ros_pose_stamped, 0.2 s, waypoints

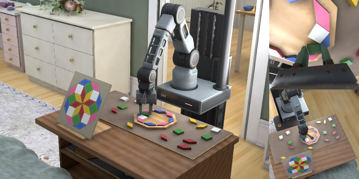R 439 59 41, 1 0 -100, 70 -71 1, 37. Camera 1816 1235 861, -69 -63 -36, -68 74 1
pose: {position: {x: 0.4388, y: 0.0588, z: 0.0411}, orientation: {x: 0.925, y: 0.380, z: 0.002, w: 0.003}}
gripper: {position: 0.0368}

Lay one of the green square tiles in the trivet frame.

pose: {position: {x: 0.4385, y: 0.0586, z: 0.0416}, orientation: {x: 0.925, y: 0.380, z: 0.003, w: 0.002}}
gripper: {position: 0.0495}
